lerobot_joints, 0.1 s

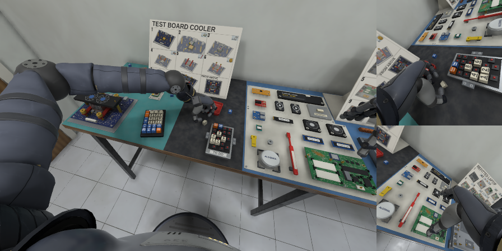R joints 84 94 -60 135 -102 83 -129, 400 -370 1038, 1 0 -100, 99 -17 1, 96, tips 15 -12 123, 21 106 124, 4 106 125, -13 107 122, -28 104 102. L joints 92 33 -104 99 86 -39 22, 527 6 875, -14 -11 -98, -65 76 0, 17, tips 17 -24 107, 17 -69 107, 6 -44 74, -9 -40 66, -21 -39 59. Torso joints 628. Base. Camera 125 12 1333, 61 10 -78, 16 -99 0
{"right_j1.pos": 83.6, "right_j2.pos": 94.0, "right_j3.pos": -59.9, "right_j4.pos": 134.7, "right_j5.pos": -101.8, "right_j6.pos": 82.8, "right_j7.pos": -129.2, "right_grip.pos": 100, "right_thumb_x.pos": 14.9, "right_thumb_y.pos": -12.0, "right_thumb_z.pos": 123.1, "right_index_x.pos": 21.1, "right_index_y.pos": 105.7, "right_index_z.pos": 124.2, "right_middle_x.pos": 3.9, "right_middle_y.pos": 106.3, "right_middle_z.pos": 125.3, "right_ring_x.pos": -12.5, "right_ring_y.pos": 106.7, "right_ring_z.pos": 121.6, "right_little_x.pos": -28.2, "right_little_y.pos": 104.4, "right_little_z.pos": 102.2, "left_j1.pos": 91.9, "left_j2.pos": 32.6, "left_j3.pos": -103.8, "left_j4.pos": 99.2, "left_j5.pos": 86.3, "left_j6.pos": -39.2, "left_j7.pos": 22.2, "left_grip.pos": 18, "left_thumb_x.pos": 17.2, "left_thumb_y.pos": -24.2, "left_thumb_z.pos": 106.8, "left_index_x.pos": 17.0, "left_index_y.pos": -69.0, "left_index_z.pos": 107.2, "left_middle_x.pos": 6.4, "left_middle_y.pos": -43.6, "left_middle_z.pos": 74.3, "left_ring_x.pos": -9.5, "left_ring_y.pos": -40.1, "left_ring_z.pos": 65.9, "left_little_x.pos": -21.3, "left_little_y.pos": -39.0, "left_little_z.pos": 59.4, "t1.pos": 628.3, "forward.pos": 0.0, "left.pos": 0.0, "turn_left.pos": 0.0}

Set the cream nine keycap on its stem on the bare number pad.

{"right_j1.pos": 83.4, "right_j2.pos": 94.2, "right_j3.pos": -60.1, "right_j4.pos": 134.9, "right_j5.pos": -102.1, "right_j6.pos": 82.5, "right_j7.pos": -129.0, "right_grip.pos": 100, "right_thumb_x.pos": 14.9, "right_thumb_y.pos": -12.0, "right_thumb_z.pos": 123.1, "right_index_x.pos": 21.1, "right_index_y.pos": 105.6, "right_index_z.pos": 124.3, "right_middle_x.pos": 3.9, "right_middle_y.pos": 106.3, "right_middle_z.pos": 125.3, "right_ring_x.pos": -12.6, "right_ring_y.pos": 106.7, "right_ring_z.pos": 121.6, "right_little_x.pos": -28.2, "right_little_y.pos": 104.3, "right_little_z.pos": 102.2, "left_j1.pos": 90.5, "left_j2.pos": 32.0, "left_j3.pos": -105.6, "left_j4.pos": 98.9, "left_j5.pos": 83.9, "left_j6.pos": -36.8, "left_j7.pos": 23.4, "left_grip.pos": 18, "left_thumb_x.pos": 16.7, "left_thumb_y.pos": -24.1, "left_thumb_z.pos": 106.6, "left_index_x.pos": 16.9, "left_index_y.pos": -69.1, "left_index_z.pos": 107.3, "left_middle_x.pos": 6.5, "left_middle_y.pos": -43.6, "left_middle_z.pos": 74.4, "left_ring_x.pos": -9.5, "left_ring_y.pos": -40.2, "left_ring_z.pos": 66.0, "left_little_x.pos": -21.1, "left_little_y.pos": -38.9, "left_little_z.pos": 59.7, "t1.pos": 630.5, "forward.pos": 0.0, "left.pos": 0.0, "turn_left.pos": 0.0}
